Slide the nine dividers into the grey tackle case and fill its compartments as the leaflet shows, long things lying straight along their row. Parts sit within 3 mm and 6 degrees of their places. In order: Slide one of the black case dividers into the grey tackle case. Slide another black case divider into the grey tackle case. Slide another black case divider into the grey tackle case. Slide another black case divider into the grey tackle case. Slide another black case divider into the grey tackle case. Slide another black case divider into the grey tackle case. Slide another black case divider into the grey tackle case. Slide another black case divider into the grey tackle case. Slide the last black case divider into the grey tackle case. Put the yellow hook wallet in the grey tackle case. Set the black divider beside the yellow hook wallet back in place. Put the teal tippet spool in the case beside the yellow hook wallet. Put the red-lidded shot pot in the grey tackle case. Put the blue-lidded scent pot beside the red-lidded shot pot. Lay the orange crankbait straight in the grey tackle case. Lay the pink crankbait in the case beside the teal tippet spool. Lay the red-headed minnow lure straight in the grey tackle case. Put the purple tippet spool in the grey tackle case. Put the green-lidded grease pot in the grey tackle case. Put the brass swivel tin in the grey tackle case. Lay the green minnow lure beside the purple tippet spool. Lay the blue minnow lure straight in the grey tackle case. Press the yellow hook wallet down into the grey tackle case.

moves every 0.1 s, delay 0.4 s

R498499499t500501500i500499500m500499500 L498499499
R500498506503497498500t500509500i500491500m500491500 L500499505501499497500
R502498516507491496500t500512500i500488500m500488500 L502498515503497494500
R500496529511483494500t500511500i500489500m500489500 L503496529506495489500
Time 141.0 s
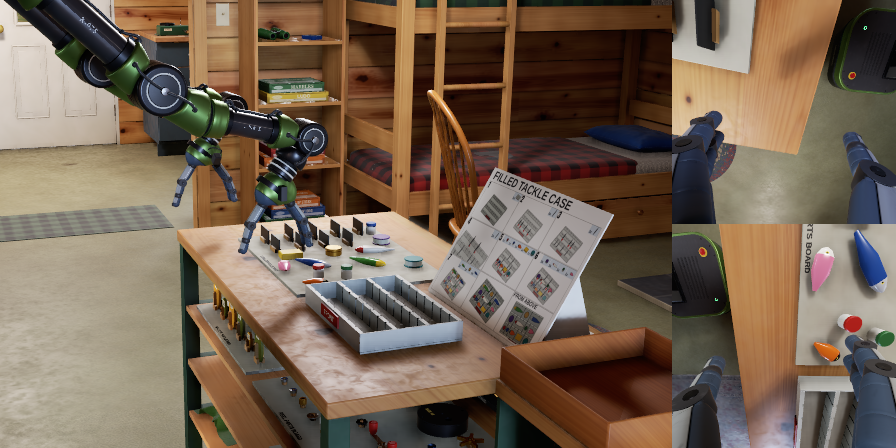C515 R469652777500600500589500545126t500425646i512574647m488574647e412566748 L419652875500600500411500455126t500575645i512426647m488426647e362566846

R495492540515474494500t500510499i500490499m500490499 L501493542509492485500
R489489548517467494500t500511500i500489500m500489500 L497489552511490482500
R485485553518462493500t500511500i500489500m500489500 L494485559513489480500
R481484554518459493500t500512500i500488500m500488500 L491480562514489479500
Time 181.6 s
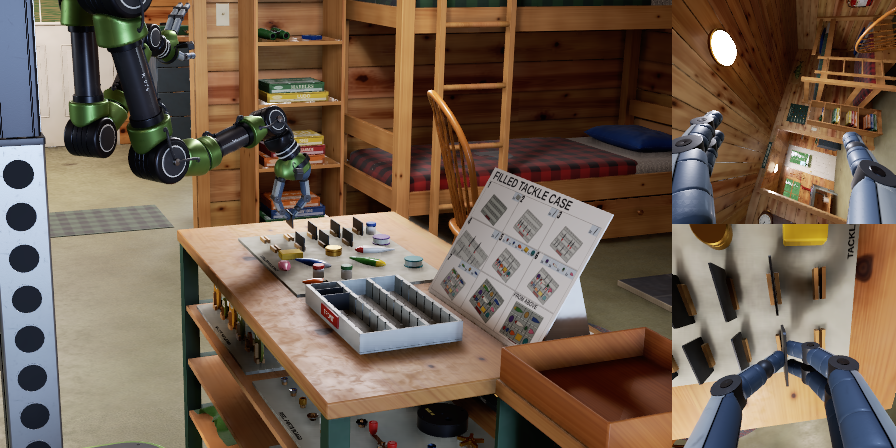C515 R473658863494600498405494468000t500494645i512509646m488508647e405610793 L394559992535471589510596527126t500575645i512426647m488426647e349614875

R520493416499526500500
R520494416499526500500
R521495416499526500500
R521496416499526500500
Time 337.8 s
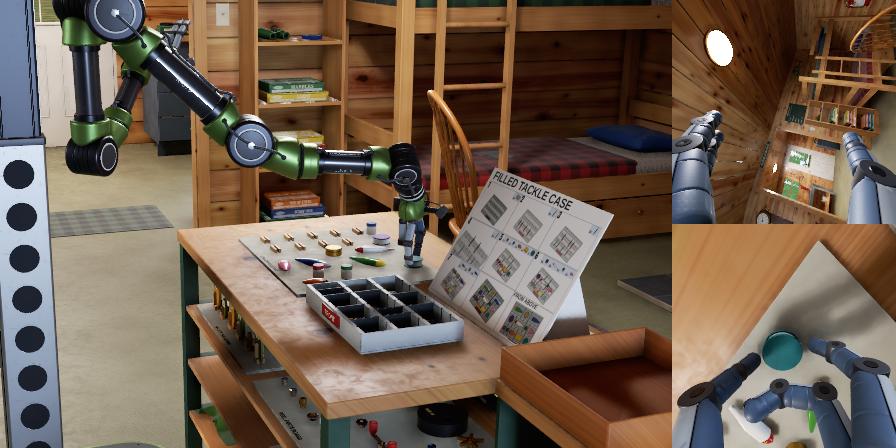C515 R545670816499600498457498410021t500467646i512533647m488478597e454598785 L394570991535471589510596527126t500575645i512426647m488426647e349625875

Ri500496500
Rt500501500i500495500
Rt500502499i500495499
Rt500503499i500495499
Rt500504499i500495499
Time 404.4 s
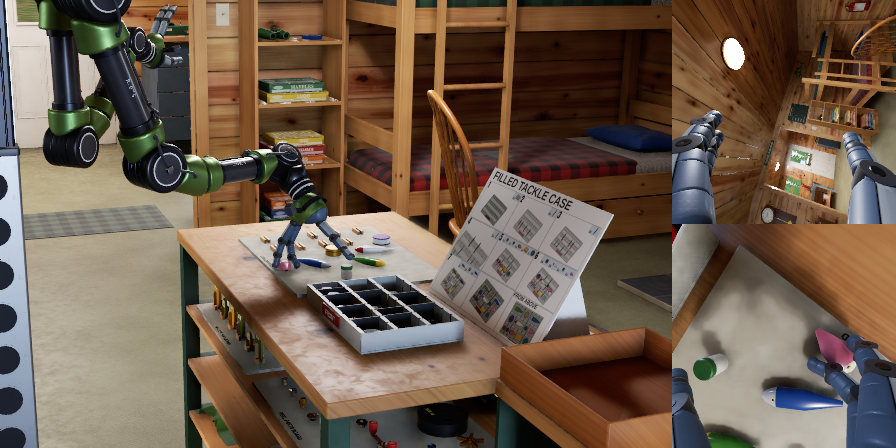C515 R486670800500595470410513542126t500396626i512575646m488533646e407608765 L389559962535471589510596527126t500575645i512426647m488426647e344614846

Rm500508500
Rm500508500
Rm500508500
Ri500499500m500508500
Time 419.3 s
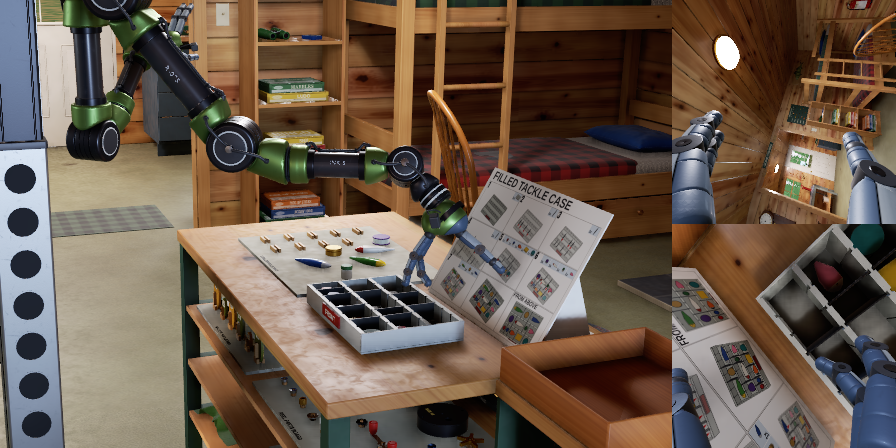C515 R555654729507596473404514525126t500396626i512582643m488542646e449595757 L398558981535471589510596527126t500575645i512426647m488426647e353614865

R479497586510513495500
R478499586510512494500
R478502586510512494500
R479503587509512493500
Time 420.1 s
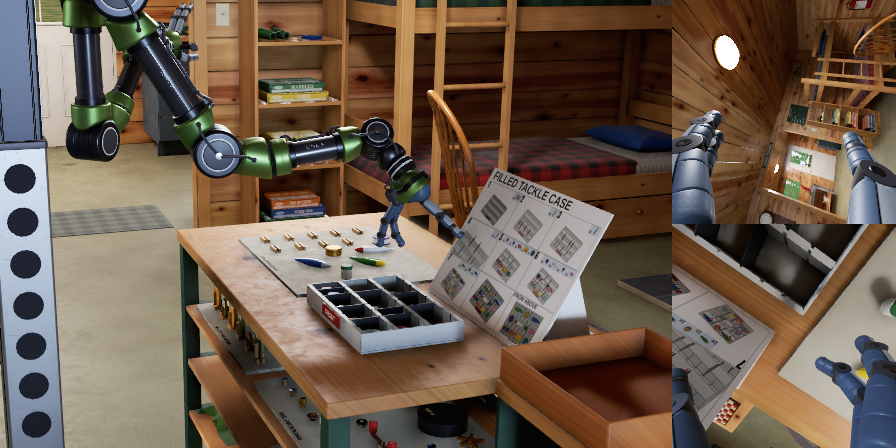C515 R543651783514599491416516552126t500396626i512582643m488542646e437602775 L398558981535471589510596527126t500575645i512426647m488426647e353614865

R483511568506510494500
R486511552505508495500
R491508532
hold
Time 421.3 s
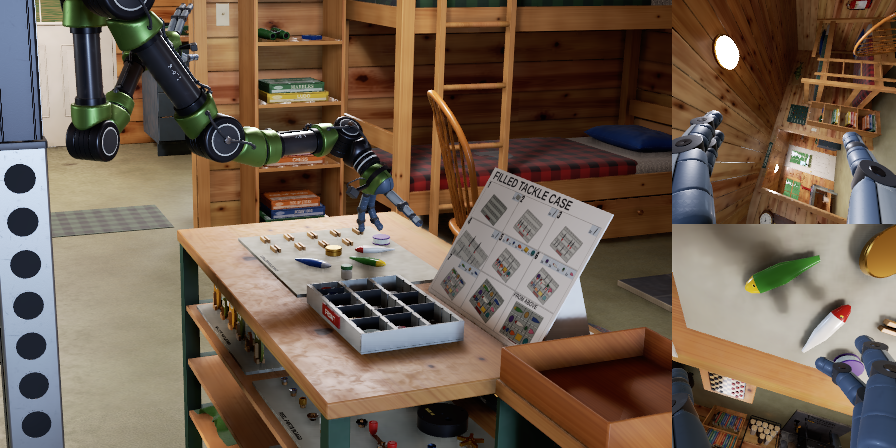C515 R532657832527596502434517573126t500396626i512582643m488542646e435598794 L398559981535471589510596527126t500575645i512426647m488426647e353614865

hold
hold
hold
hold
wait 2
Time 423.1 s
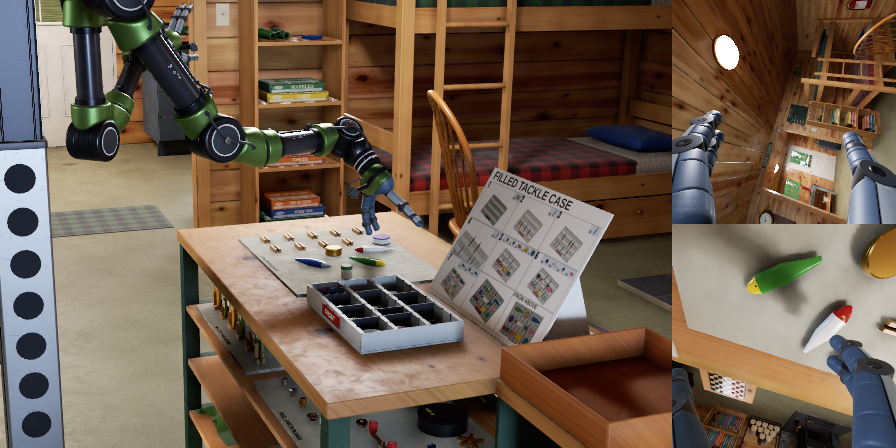C515 R532657832527596502434517573126t500396626i512557651m488556648e435598793 L398559981535471589510596527126t500575645i512426647m488426647e353614865

Ri500495499m500505499
Ri500495499m500506499
Ri500495499
Ri500495499m500504500
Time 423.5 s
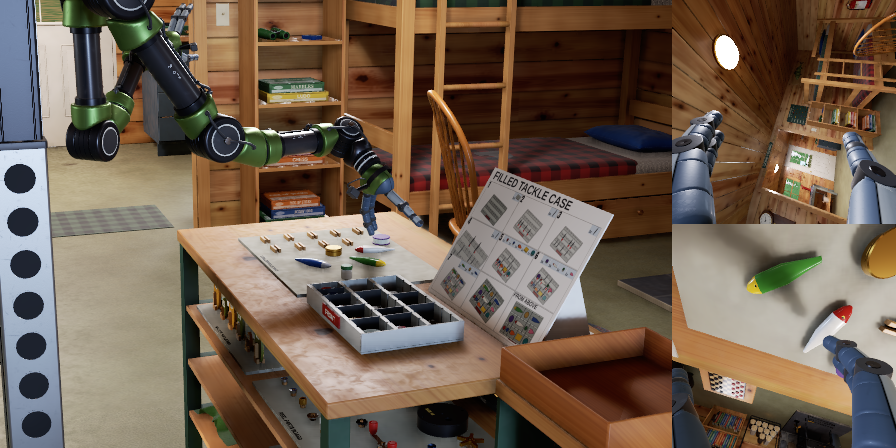C515 R532657832527596502434517573126t500396626i512550651m488564648e435598793 L398559981535471589510596527126t500575645i512426647m488426647e353614865

Ri500495499m500504499
Ri500495498m500504499
Ri500495498
Ri500496498
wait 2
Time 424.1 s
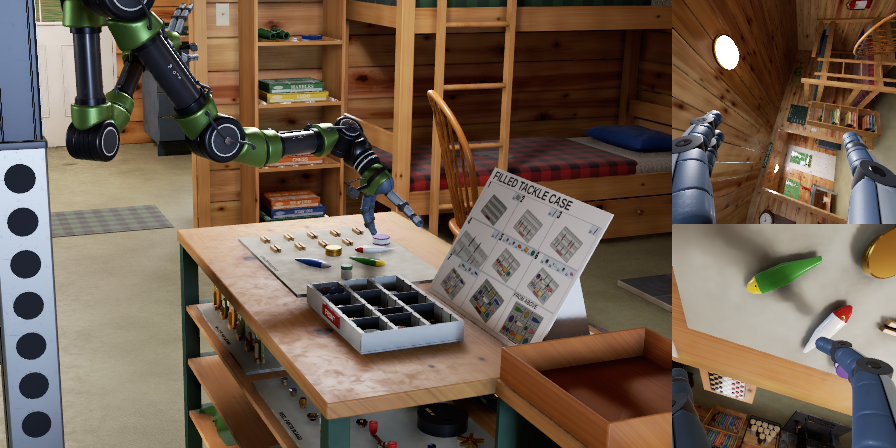C515 R532657832527596502434517573126t500396626i512541649m488572647e435598793 L398559981535471589510596527126t500575645i512426647m488426647e353614865

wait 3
R500508499
R500516499500499499500
R501524498
R501525498
R501522498501499500500
R500517499
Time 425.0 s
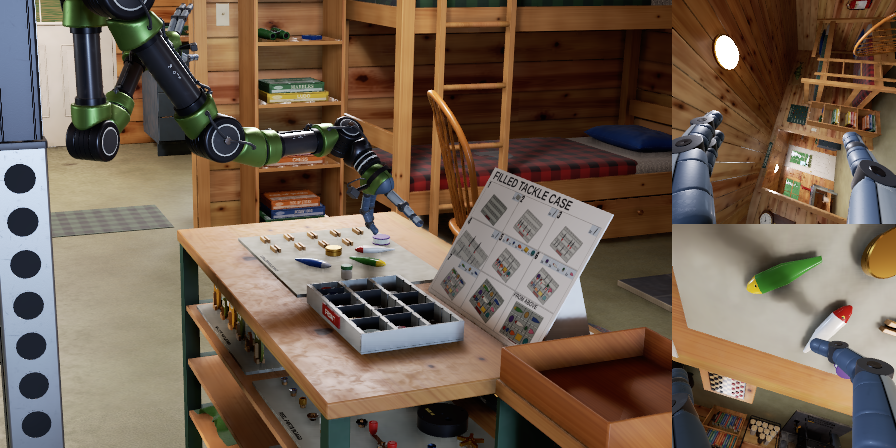C515 R532658832527596502434517573126t500396626i512536646m488574646e435598794 L398559981535471589510596527126t500575645i512426647m488426647e353614865

R500511498501499500500
R499507498
R499504496
R499502496
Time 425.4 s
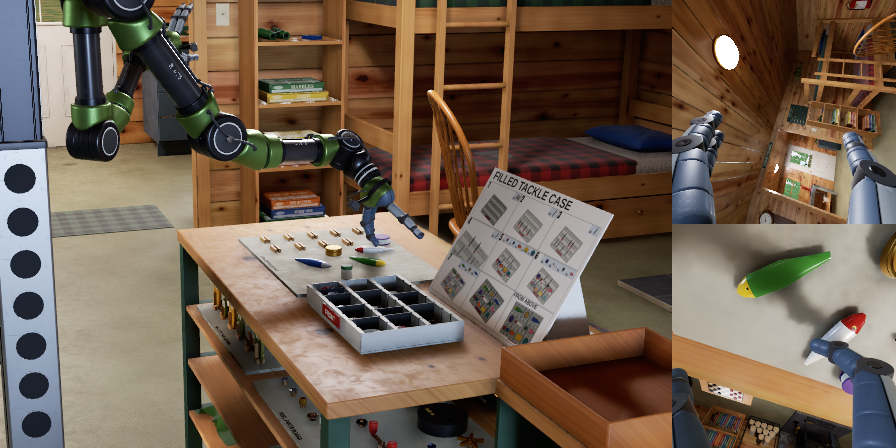C515 R533665831528596502434518573126t500396626i512536646m488574646e436597794 L398559981535471589510596527126t500575645i512426647m488426647e353614865

hold
hold
hold
hold
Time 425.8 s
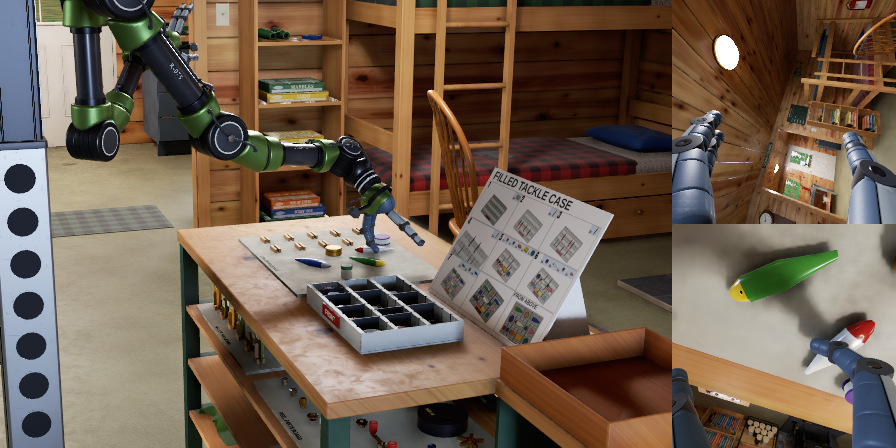C515 R533669831528596503433517572126t500396626i512536646m488574646e437597794 L398559981535471589510596527126t500575645i512426647m488426647e353614865

hold
Ri500508500
hold
Ri500508500
Ri500508500
Ri500507500
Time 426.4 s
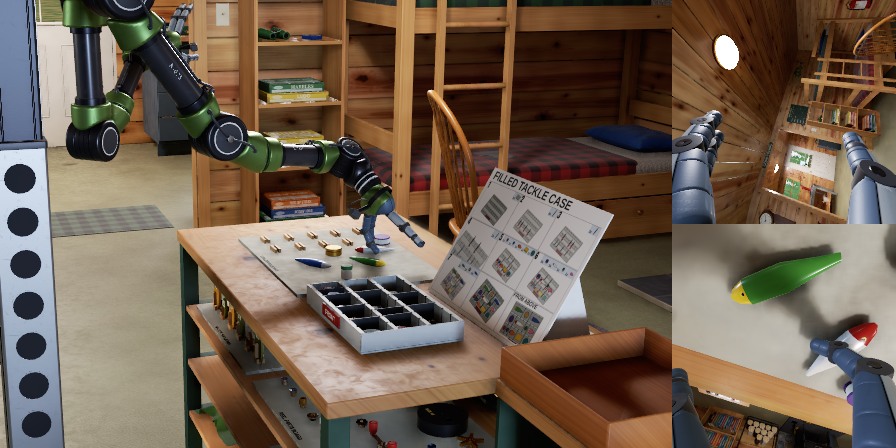C515 R533669830528596503433517572126t500396626i512536646m488574646e437597794 L398559981535471589510596527126t500575645i512426647m488426647e353614865

Ri500508499
Ri500508499m500498501
Ri500508499m500496502
hold
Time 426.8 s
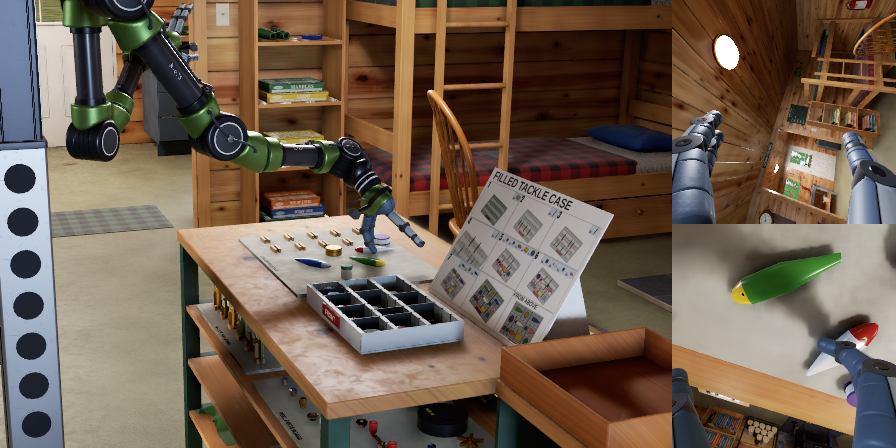C515 R533669830528596503433517572126t500396626i512545647m488574646e437597794 L398559981535471589510596527126t500575645i512426647m488426647e353614865

Rm500493503
Rm500492503
hold
hold
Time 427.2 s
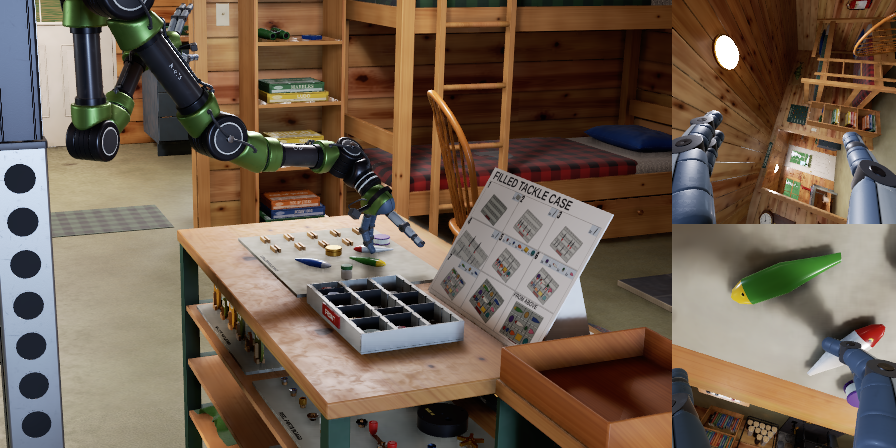C515 R533669830528596503433517572126t500396626i512549646m488577645e437597794 L398559981535471589510596527126t500575645i512426647m488426647e353614865

R499496499
R499492499
R499487499
R499482499
R499475499
R499471497
R498473489500503500500
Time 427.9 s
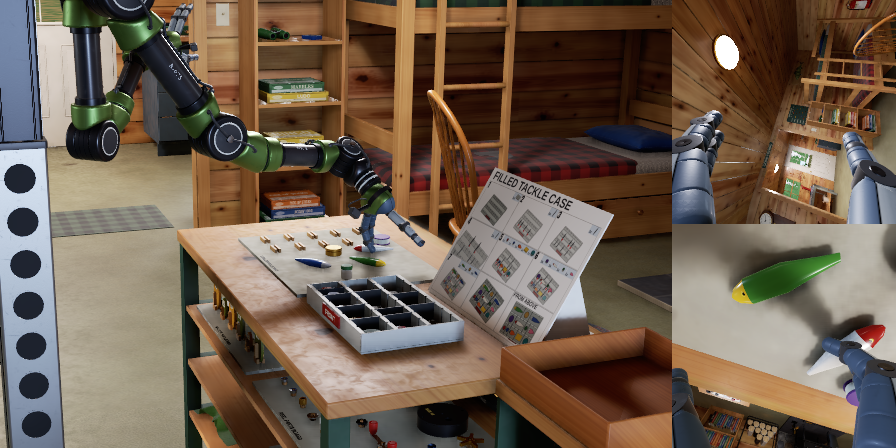C515 R533668830528596503433517572126t500396626i512549646m488576646e436597794 L398559981535471589510596527126t500575645i512426647m488426647e353614865

R496480478500507500500
R493486462500513500500
R491489449500518500500
R489489439500521500500
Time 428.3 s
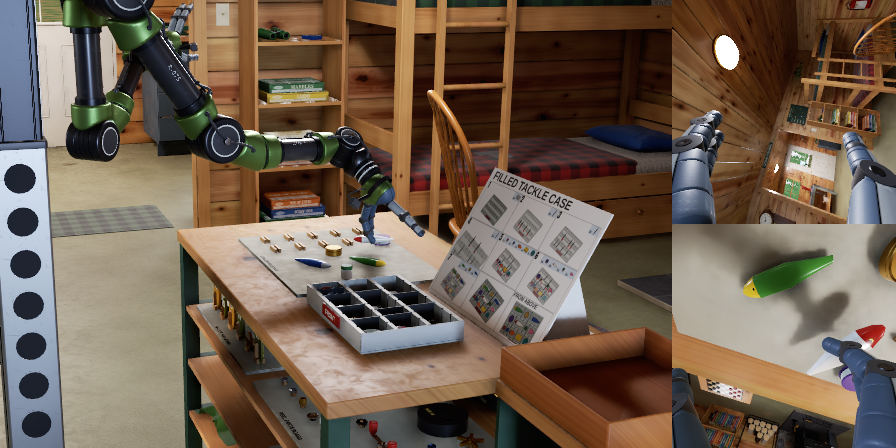C515 R533662830528596503433517572126t500396626i512549646m488576646e435598793 L398559981535471589510596527126t500575645i512426647m488426647e353614865

R488490434499523500500
R487491432499524500500
R488492431499524500500
R488494431500524500500
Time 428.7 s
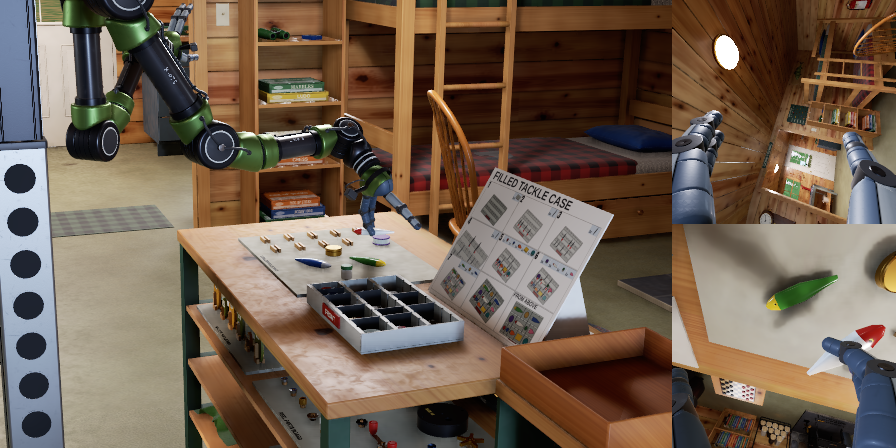C515 R531656821528596500441517579126t500396626i512549646m488576646e432601788 L398559981535471589510596527126t500575645i512426647m488426647e353614865

R487495431500524501500
R487496431500524501500
R487498431499524501500
R488499431499524500500
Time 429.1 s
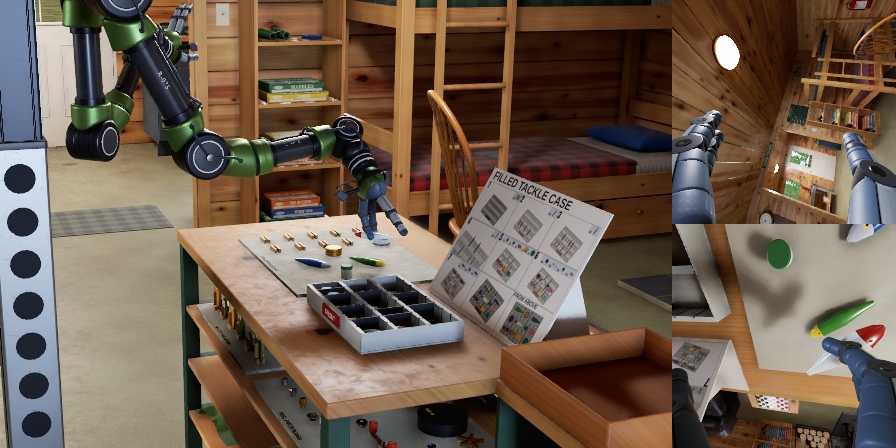C515 R528653802528596494461517590126t500396626i512549646m488576646e428605781 L398559981535471589510596527126t500575645i512426647m488426647e353614865

R488501431499524500500
R487502431500524500500
R487504431500524500500
R488505431500524500500
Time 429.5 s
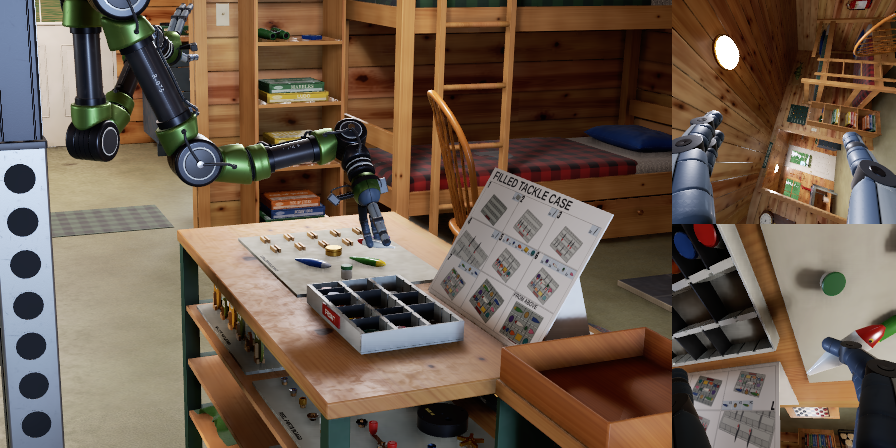C515 R523652777524596486489517598126t500396626i512549646m488576646e426607775 L398559981535471589510596527126t500575645i512426647m488426647e353614865

R488506431499524500500
R488507433499524500500
R488507437499522500500
R490508447500519500500
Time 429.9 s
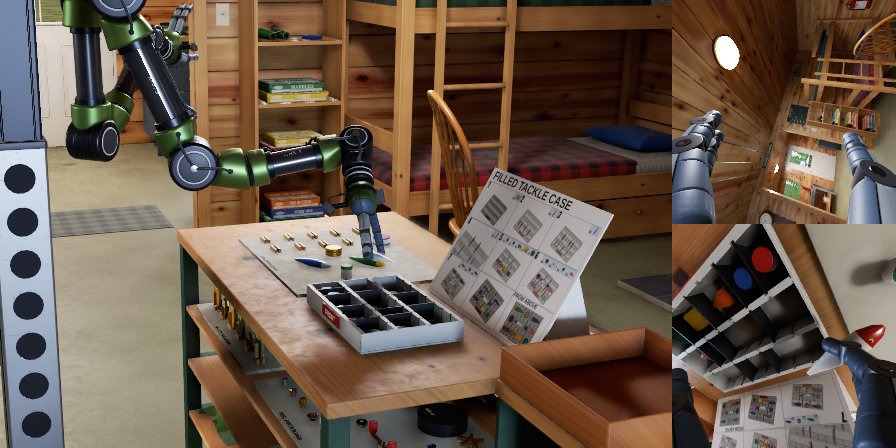C515 R520653755519596481515517597126t500396626i512549646m488576646e426607769 L398559981535471589510596527126t500575645i512426647m488426647e353614865

R492508458500515500500
R494506474
hold
hold
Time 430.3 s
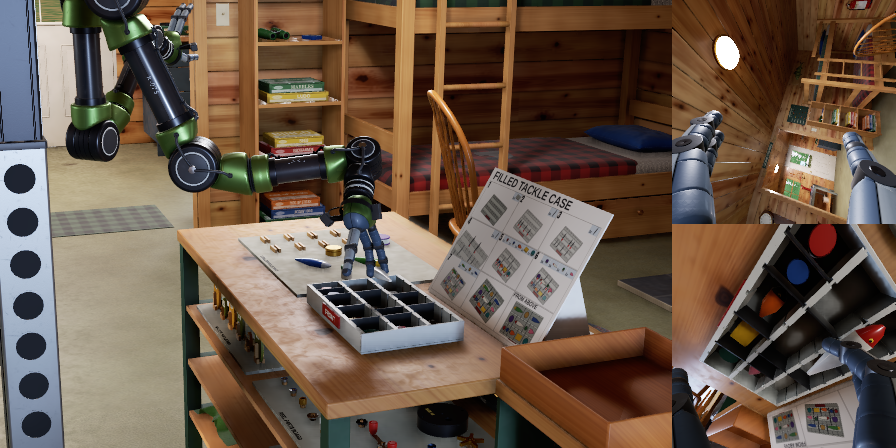C515 R516655733514596476540517590126t500396626i512549646m488576646e429606763 L398558981535471589510596527126t500575645i512426647m488426647e353614865

R499499499
hold
hold
hold
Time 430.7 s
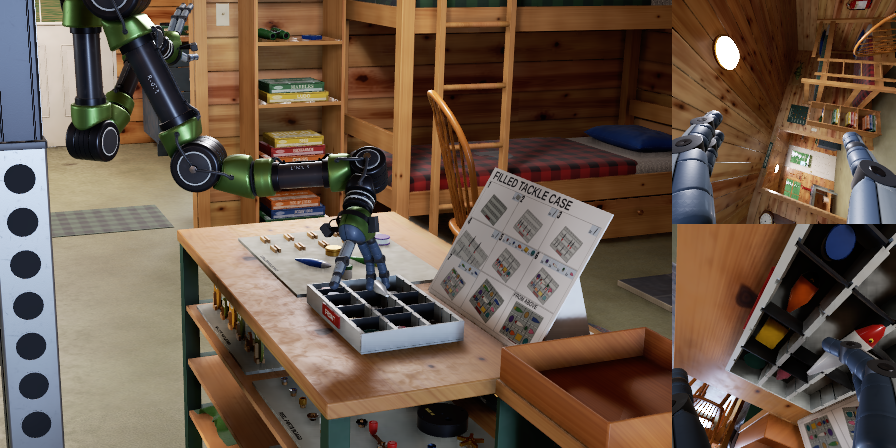C515 R514657722510596475552517584126t500396626i512549646m488576646e431605759 L398558981535471589510596527126t500575645i512426647m488426647e353614865

hold
hold
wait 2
R499499501
hold
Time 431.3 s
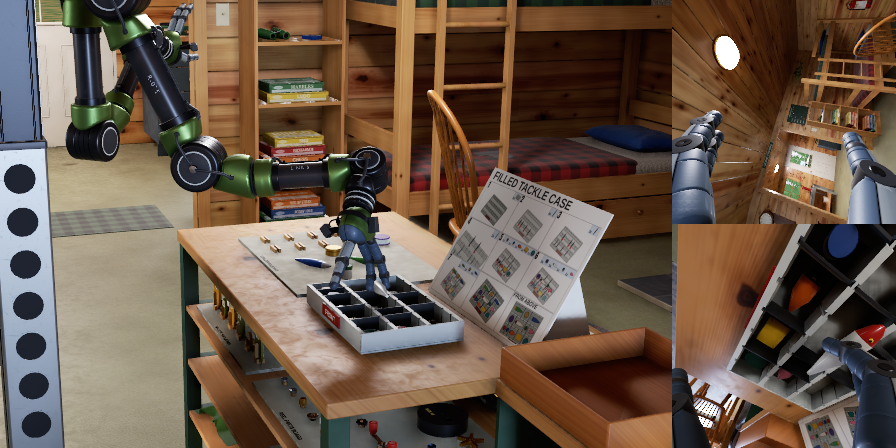C515 R514657722510596474552517584126t500396626i512549646m488576646e431605759 L398558981535471589510596527126t500575645i512426647m488426647e353614865

hold
R498501501
R497504502
R497508503
R497511502
R498512501
R498512500
R499510500
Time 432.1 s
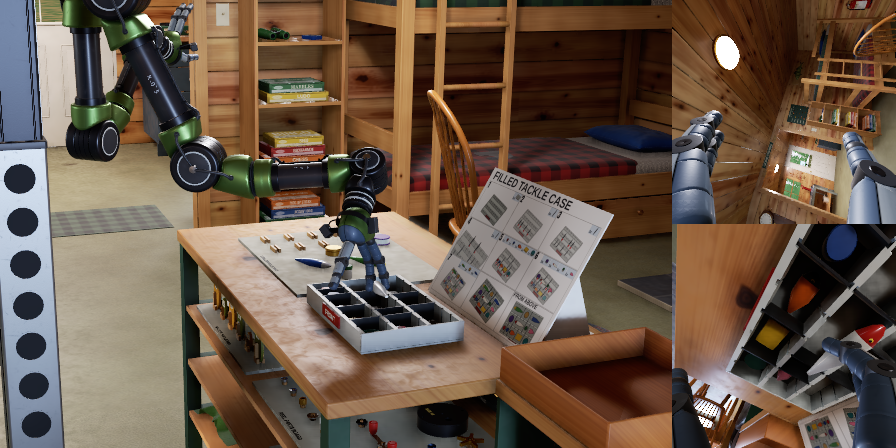C515 R513658723510596474552517584126t500396626i512549646m488576646e431605760 L398558981535471589510596527126t500575645i512426647m488426647e353614865

R499509500500500500500
R499509500
R499511500
R499513500
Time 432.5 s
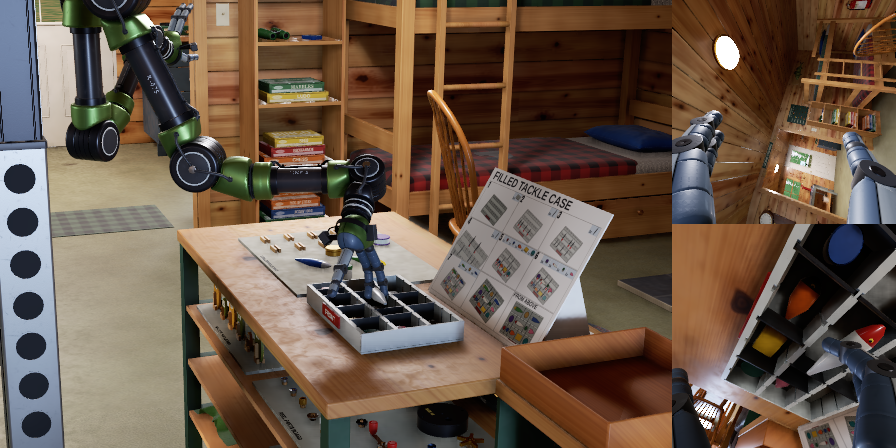C515 R513662723510596474552517584126t500396626i512549646m488576646e431606760 L398558981535471589510596527126t500575645i512426647m488426647e353614865

R499513500
R499511500
R499508500
R499505500
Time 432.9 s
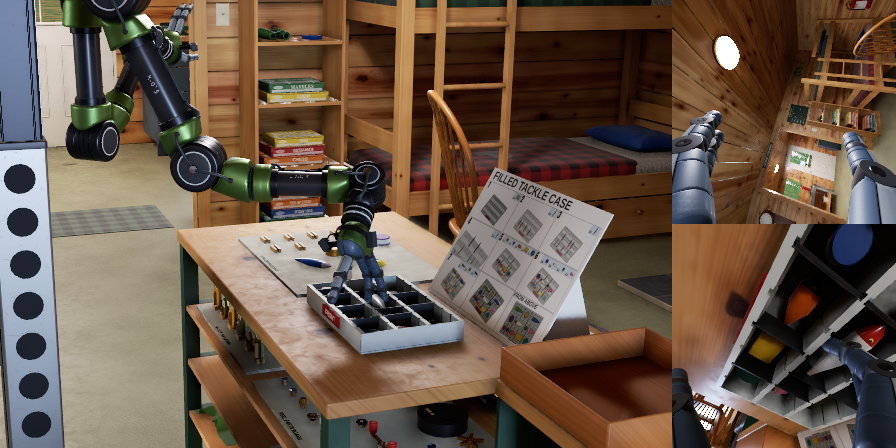C515 R513666723510596474552517584126t500396626i512549646m488576646e431605760 L398558981535471589510596527126t500575645i512426647m488426647e353614865

hold
hold
hold
Ri500499501m500503499
